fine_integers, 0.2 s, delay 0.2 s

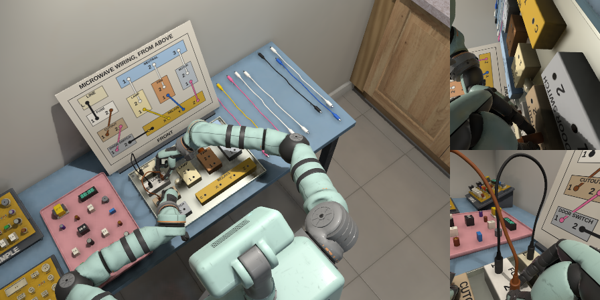R 560 -4 50, -35 54 -77, 82 57 3, 2, tips 15 30 104, 14 51 106, 5 38 53. L 489 46 49, 53 36 -77, -59 81 -2, 2, tips 10 -30 104, 15 -52 106, 6 -38 53. Base. Camera -75 102 1289, 42 -23 -88, -57 -82 -6
56021,-443,5026,-11421,-22235,-4512,218,1475,2982,10389,1406,5117,10619,497,3803,5277,48926,4561,4934,-7688,23396,2501,202,975,-3024,10397,1485,-5182,10564,584,-3790,5314,0,0,0

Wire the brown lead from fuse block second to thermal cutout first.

56039,-370,4904,-11423,-22234,-4489,1336,1357,2125,10394,1295,5746,10520,497,3903,5577,49035,4653,4858,-7692,23400,2506,1120,1171,-2316,10389,1223,-5732,10548,584,-3690,5714,10,-4,0
